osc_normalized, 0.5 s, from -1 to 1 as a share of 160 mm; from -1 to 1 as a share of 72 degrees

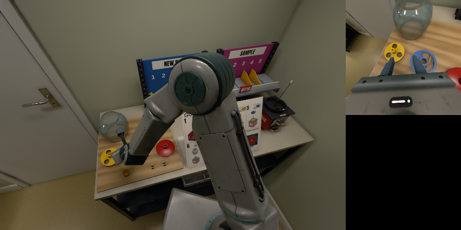R 265 489 131, 32 59 -74, 83 -55 -8, 50. Base. Head 15 49. Camera -1 171 766, 64 18 -75, 27 -96 0

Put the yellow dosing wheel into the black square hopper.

[-0.120, 0.357, -0.205, 0.037, -0.080, 0.055, 0.09, 0.000, 0.000, 0.000, 0.000, 0.000]
